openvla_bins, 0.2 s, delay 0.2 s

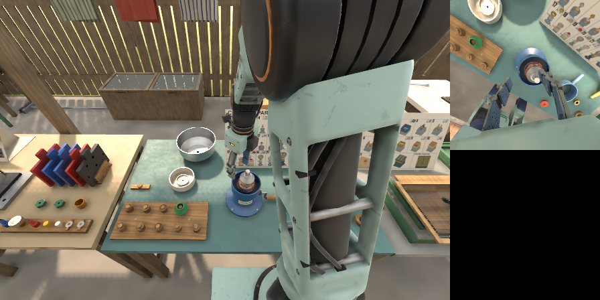R 51 60 667, 0 68 73, 65 -56 52, 70. Base. Camera 766, 0 -69 -73

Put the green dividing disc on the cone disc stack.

96 149 140 128 128 128 129 128 128 128
